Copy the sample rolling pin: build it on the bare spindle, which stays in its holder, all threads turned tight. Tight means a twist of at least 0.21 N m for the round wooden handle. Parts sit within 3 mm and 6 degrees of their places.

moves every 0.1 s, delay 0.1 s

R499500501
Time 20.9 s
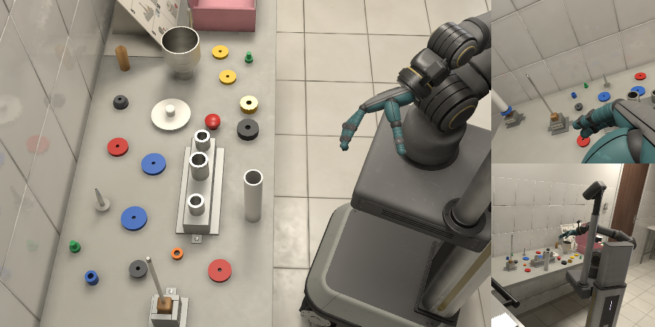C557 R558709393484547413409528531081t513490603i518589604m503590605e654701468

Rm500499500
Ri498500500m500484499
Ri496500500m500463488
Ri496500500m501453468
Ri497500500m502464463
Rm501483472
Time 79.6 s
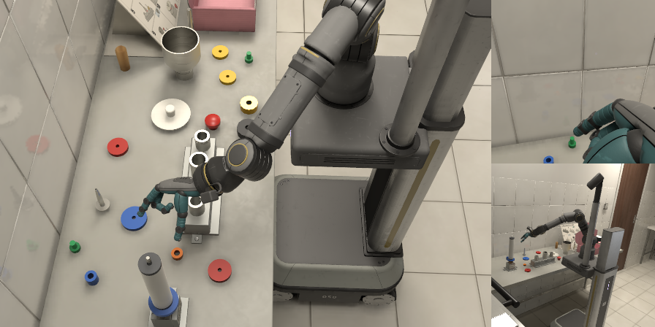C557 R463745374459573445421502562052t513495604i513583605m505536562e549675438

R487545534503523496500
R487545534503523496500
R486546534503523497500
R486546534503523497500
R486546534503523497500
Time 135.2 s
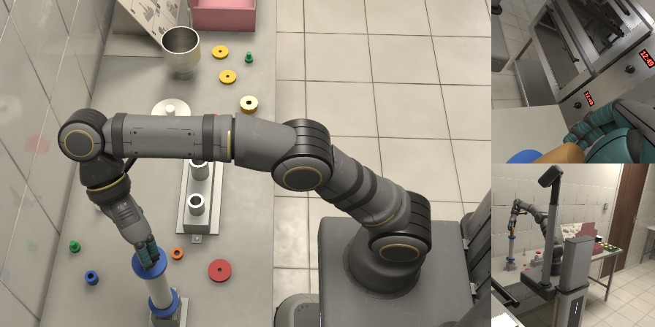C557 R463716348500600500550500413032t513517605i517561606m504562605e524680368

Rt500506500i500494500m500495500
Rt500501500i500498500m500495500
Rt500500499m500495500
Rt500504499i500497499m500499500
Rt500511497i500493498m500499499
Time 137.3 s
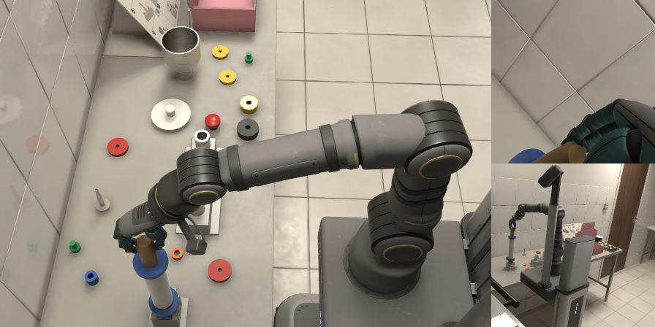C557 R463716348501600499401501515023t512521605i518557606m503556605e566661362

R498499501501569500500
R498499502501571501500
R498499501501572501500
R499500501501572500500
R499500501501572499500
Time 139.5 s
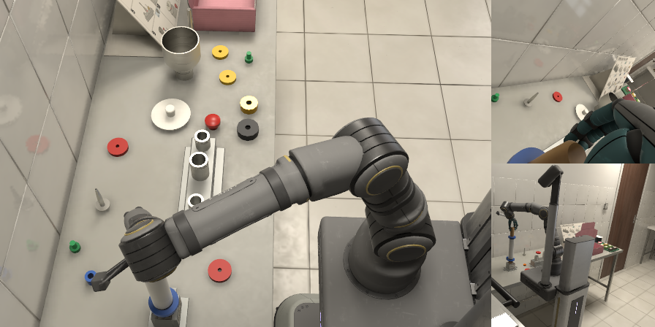C557 R463716349500600499450501587039t512513604i518566605m503564605e550664359

R500499500500430501500
R499499500500430501500
R499498501500432502500
R497498502500434502500
R497497502499436502500
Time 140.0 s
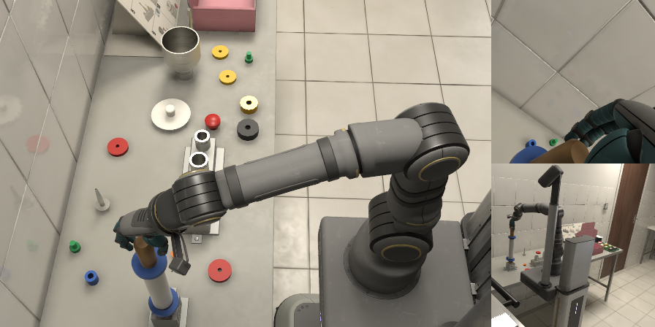C557 R463717348502600500400502509040t512513604i518566605m503565605e566661361

R497498502499437502500
R497498501499435501500
R497498500499433501500
R498498499499431501500
R498499499499430501500
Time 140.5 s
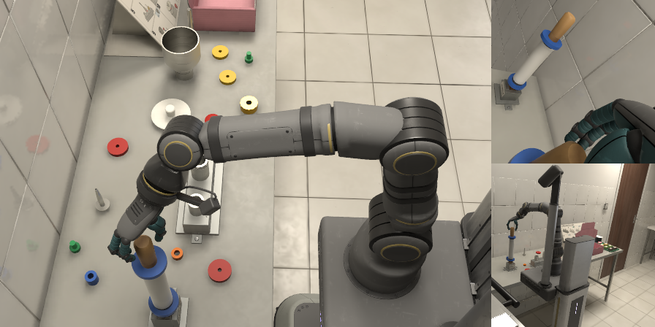C557 R463716348501600501438501422040t512513604i518566605m503565605e556662365

R499500500499429501500
R500500500499429501500
R500500500499429500500
R501500501499430500500
R501500501499444500500
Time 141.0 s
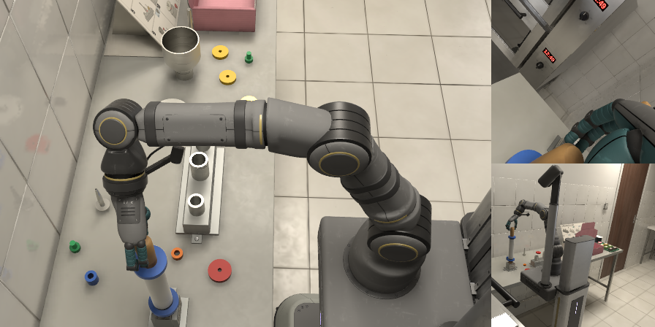C557 R462716348500600501522501402040t512513604i518566605m503565605e532673369

R501500501499465500500
hold
hold
hold
hold
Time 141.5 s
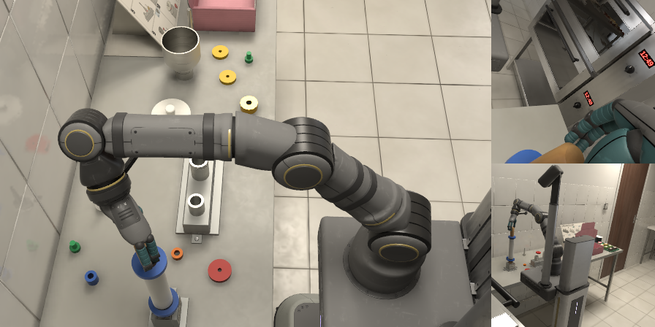C557 R463716348500600500550500413040t512513604i518566605m503565605e524679369

Rt500504500i500497500m500497500
Rt500505500i500495500m500495500
Rt500505500i500495500
Rt500504500i500495500m500495500
Rt500504500i500495500m500495500
Rt500504500i500495500m500495500
Rt500499500i500497500m500495500
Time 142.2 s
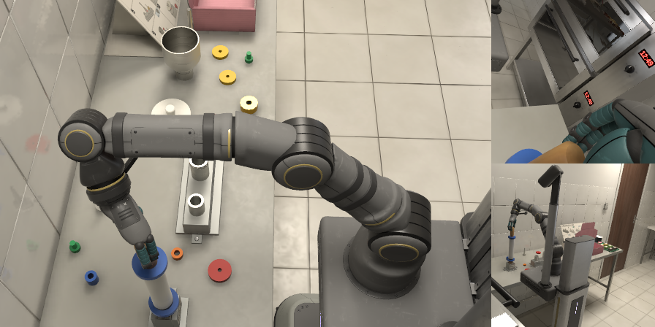C557 R463716348500600500550500413027t512519605i518559606m503558605e524679369

Ri500500499m500495500
Rt501503500i500498500m501500500
Rt501511498i500494499m500500499
Rt501516497i500491498m500499499
Rt501512497i500492498
R500500501500505500500t501512498i500491498m500496499
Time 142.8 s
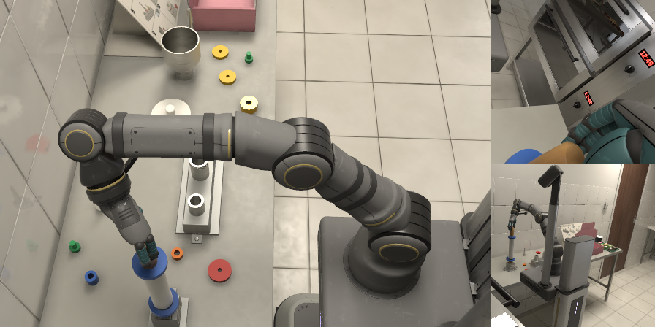C557 R463716348500600500550500413024t512520604i518557606m503556605e524679369

R500500501500524500500
R499500501500545500500
R500500501500561500500t502512497
R500500502500568500500
R500500502500570500500t503514496i499491497
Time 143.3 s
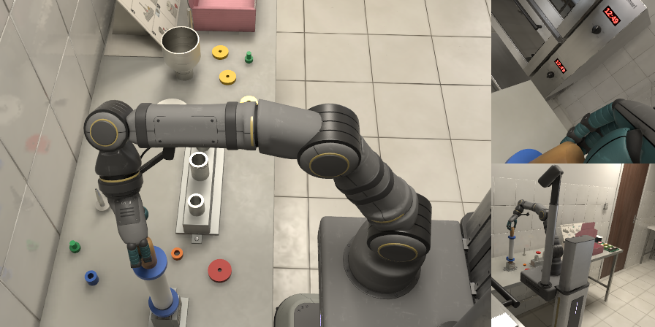C557 R463716348500600500486500401023t511520605i519557606m503555605e538669369

R500500502500571500500t504515496i498490497
R500500502500571500500t504516496i498489497m500496499
R500500502500570500500
R500500501500568500500
R500500500500566501500
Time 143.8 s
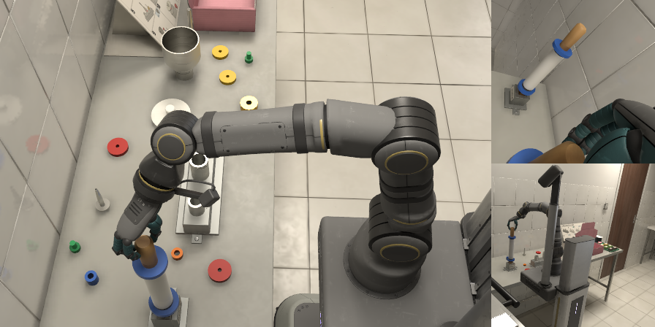C557 R463716349502600500410502456023t512520604i517557606m503554605e561661364

R500500500500564501500
R499500500500562501500
R499500500500563501500
R498500500501566500500
R498500500501569500500
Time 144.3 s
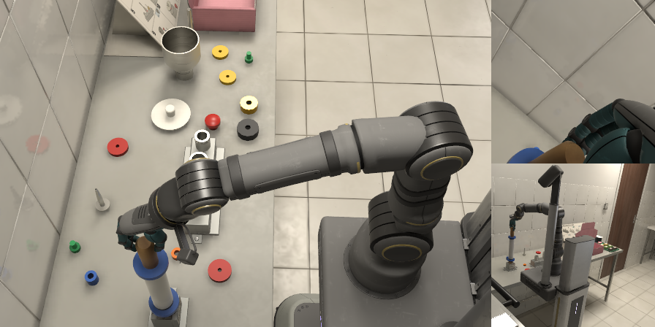C557 R463716348501600498405502532023t512520604i517557606m503554605e564661361

R498500501502571500500
R498500502502572500500
R499500501502572500500
R500500501502572500500
R500500501502571499500
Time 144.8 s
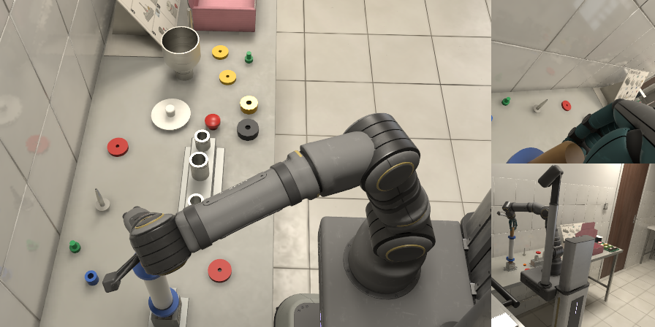C557 R463716349499600499484501599023t512520604i517557606m503554605e543667358

R501500500501558499500
R500500500501537499500
R501500500
hold
hold
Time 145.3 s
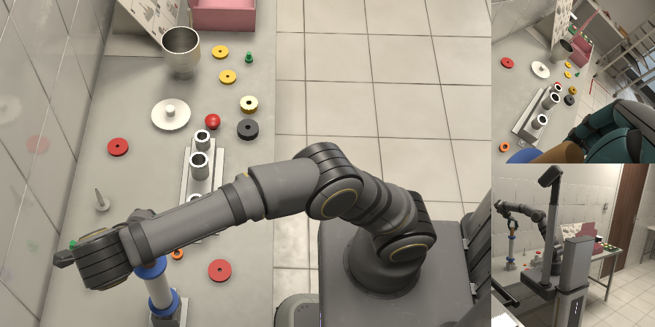C557 R463716348499600500525500597023t512520604i517557606m503554605e531674354

hold
Rt502511498i500491498m501498499
R500500501500499500500t500503500i500497500m500499500
R500500501500496500500t500499500i500501500m500501500
R500500501500491500500t500499500i500501500m500501500
R499500501500473500500t500498500i500502500m500502500
R499500501500454500500t500498500i500502500m500503500
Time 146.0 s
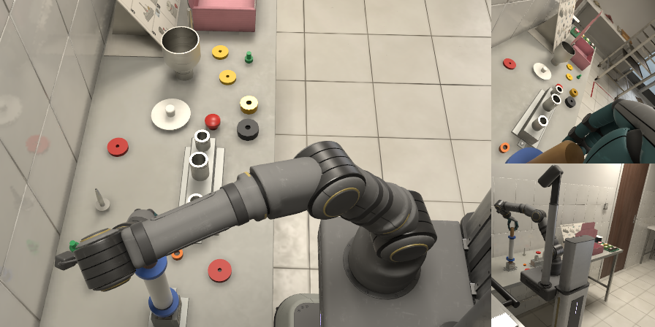C557 R463716348500600500516500599027t512518605i518559606m503556605e533673355

R499499501500438500500t500494500i500506500m500508500
R500499502500431500500i500506500m500509500
R500499501500429500500t500497500
R500499501500429500500m500503500
R500499500500429501500
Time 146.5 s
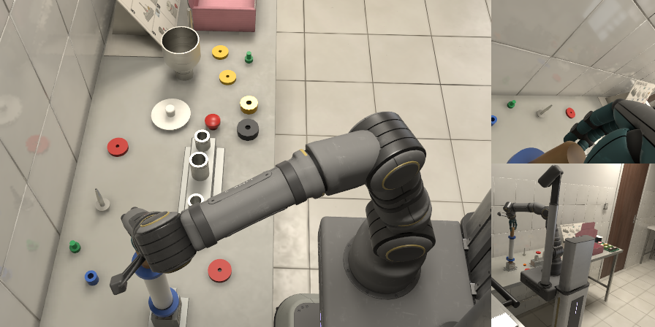C557 R463717349501600500432501573040t512513605i518565606m503565605e555663360

R499499501500429501500
R499499501499432501500
R497498502499435502500
R497498502499436502500
R497498502499436502500
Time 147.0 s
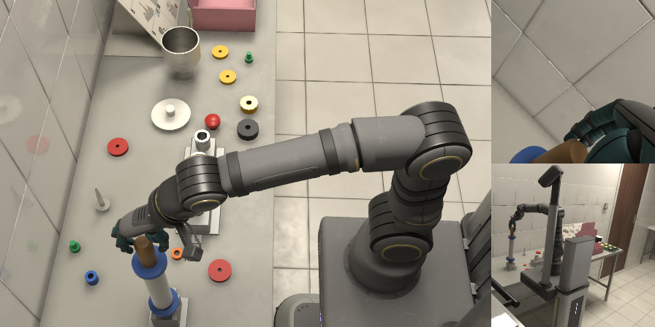C557 R463717348502600500401502489040t512513605i518565606m503565605e565661362

R497498501500434502500
R497498500499432501500
R497498499499429501500
R498499499499428501500
R499500499499427501500
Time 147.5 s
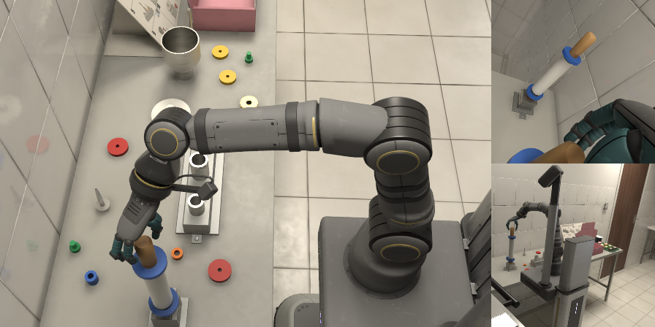C557 R462716348501600501450501413040t512513605i518565606m503565605e550664366

R500500500499428501500
R500501501499428500500
R501501501499428500500
R501501501499440499500
R501500501500462499500
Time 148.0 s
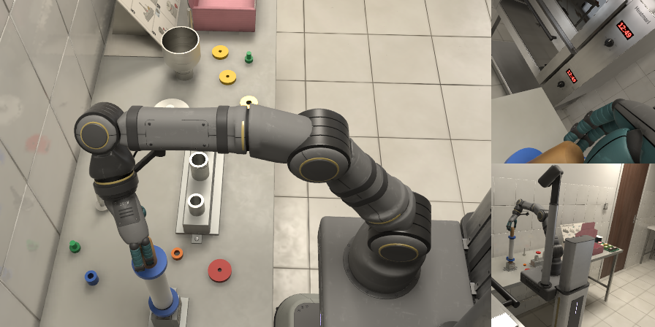C557 R462716348500600500545500411040t512513605i518565606m503565605e525678369

hold
R501499501500495500500
hold
hold
Rt501504500i500495500m500497500
Rt501506500i500493500m500495500
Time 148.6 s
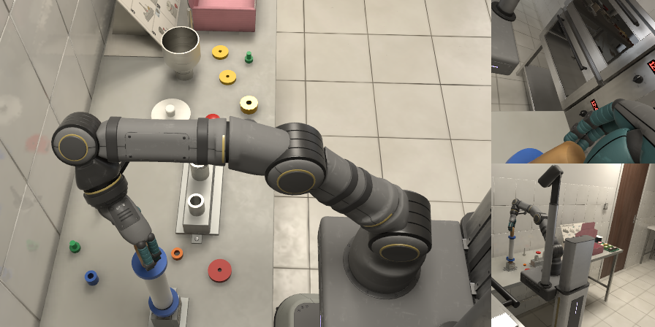C557 R463716348500600500558500418040t512513605i518565606m503565605e522682368

Ri500493499m500495500
Rt500505500i500492499m500495500
Rt500505500i500493500m500495500
Rt500500499i500499500m500495500
Rm500495500
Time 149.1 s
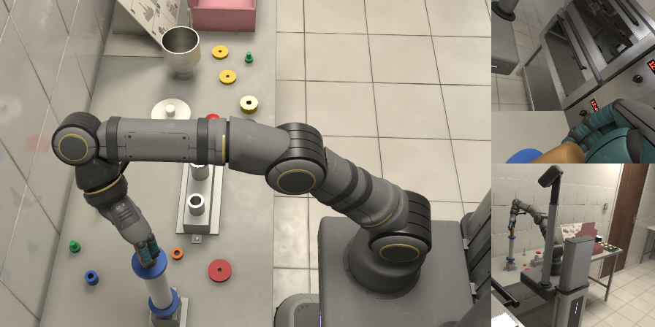C557 R463716348500600500558500418027t513519605i518557606m503558605e522682368

Rm500495500
hold
Rt501512498i499491498m501497498
Rt502524494i499484495m501494497
Rt503532488i499479492m501491495
R500499501500503500500t502524493i499484495m500493497
R500499500500522500500t502521494i500486495
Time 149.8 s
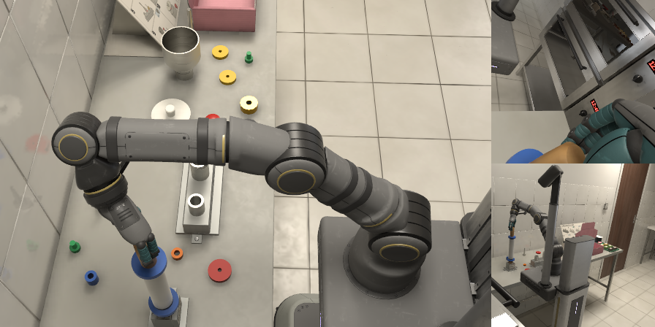C557 R463716348500600500557500418023t513520604i517556605m504554605e522682368

R500499501500543500500
R500499501500561500500
R500499502500569500500
R500499501500572500500t503524492i498484495
R500499502500572500500t504527491i498482494m501492497
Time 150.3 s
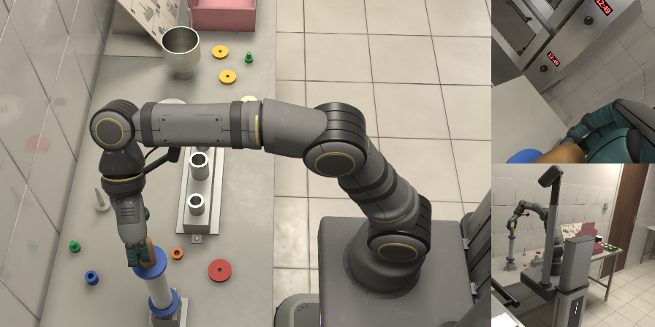C557 R462716348500600501486501401022t512520604i519555605m503554605e540668368

R500499502500572500500t505529488i498480492m501491496
R500499502500571500500t505529489
R500499502500569501500
R500499501500567501500
R500500500500565501500
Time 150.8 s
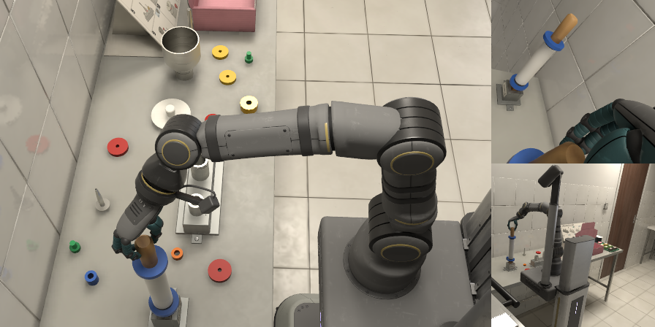C557 R463717349501600500410501456022t512520604i519555605m503554605e562661363

R500500499500563501500
R499500499500564501500
R499500500501567501500t506529488
R498500501501570501500
R498500502502572500500
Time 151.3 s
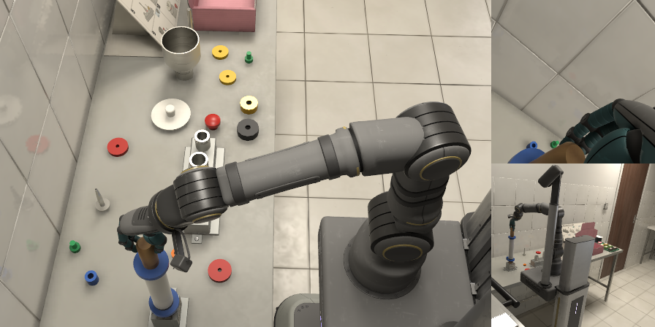C557 R463717348501600499414502552022t512520604i519555605m504554605e563661361

R498499501502569500500
R499500501502563500500
R499500501501555500500
R500500501501547500500
R500500501501540499500t509529488
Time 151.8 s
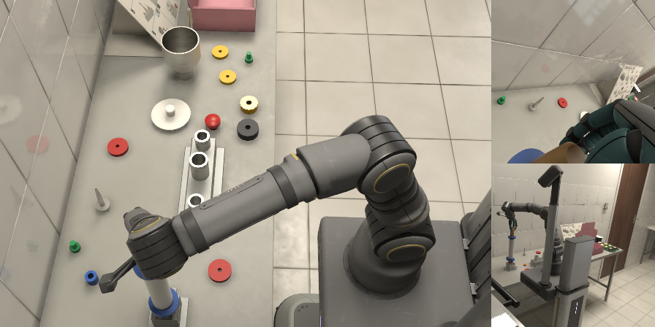C557 R463717349500600499472501596022t509521604i520555605m504554605e544666358

R500500500501534499500
R500500500500527499500
R501499500500521500500
R501499501500514500500t512529489i497480492
hold
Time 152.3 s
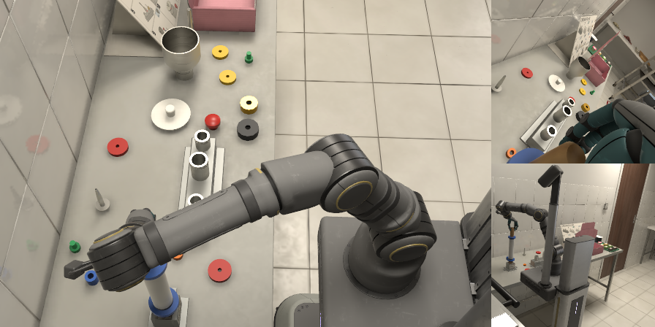C557 R463717349500600500509500600021t509521604i520555605m504554605e535672355

hold
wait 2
Rt507515496i498489497m500495499
R500500500500499500500t499500500i500499500m500500501
R500499500t500499500i500501500m500501500
Rt500499500i500501500m500502500
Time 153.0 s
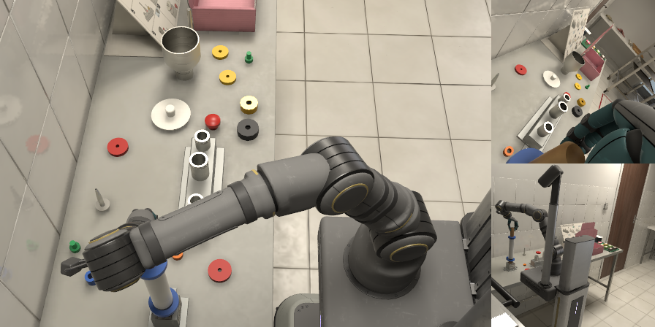C557 R463716349500600500510500599025t509519604i519557606m504555606e534672355

R500498501t501499499i500502499m500502499
R500496501t501498500i500502500m500503500
R500487501499501502500t502492500i500508500m500508500
R501477501499502504500t503489500i499513500m500514500
R505466502499502506500t502485501i499517500m500517500
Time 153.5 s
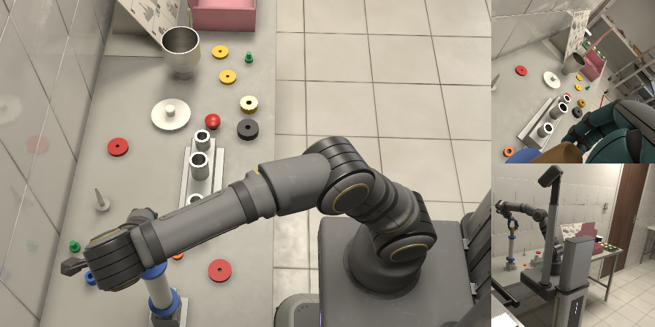C557 R463714348499600500511500599035t510514604i519562606m504561605e535671355

R512461503499501508500t502484501i499518500m500518500
R524465505498501513500t501487500m500514500
R535474506497500518500
R545482507497500522500
R552487508496500524500
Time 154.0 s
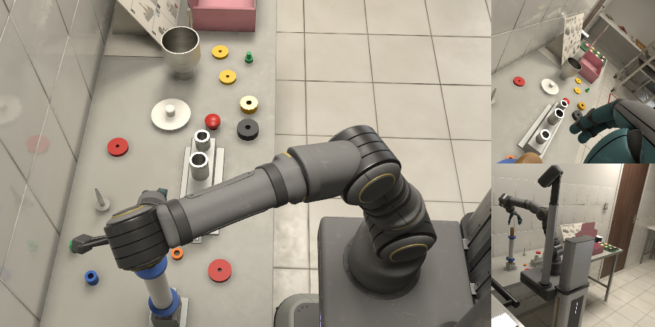C557 R470702349482598498512504599074t512496604i518582606m504583605e552664358

R554489509496500524500
R553491509496501523500e588500510
R545493508497501519500
R534495506498501515500
R520497504499500509500
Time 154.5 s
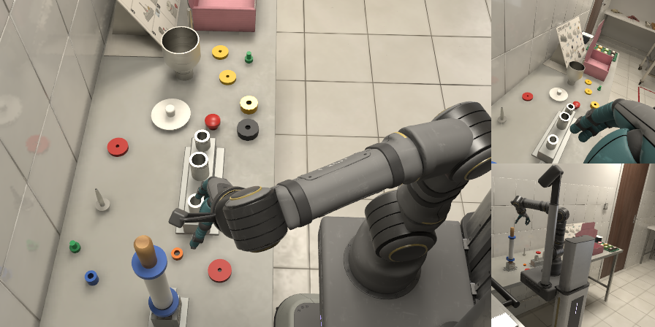C557 R490697352452588493509513599075t512495604i518583606m504583605e584663362

hold
hold
hold
hold
hold
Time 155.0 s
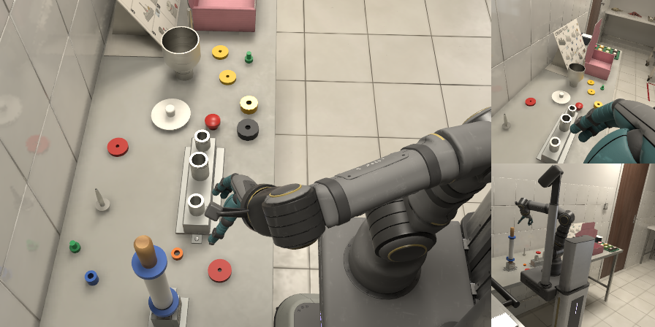C557 R493697353447585492508514599075t512495604i518583606m504583605e588664362

hold
hold
hold
hold
hold
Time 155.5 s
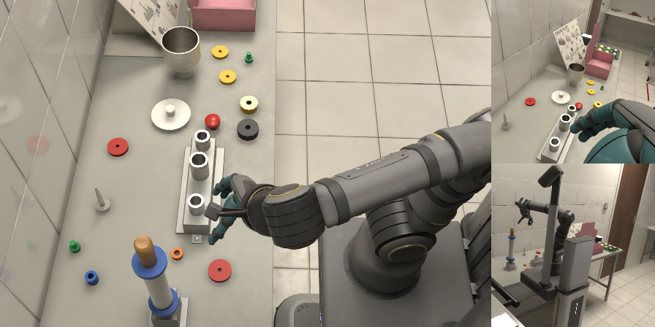C557 R493697353447585493508514599075t512495604i518583606m504583605e588664362

done
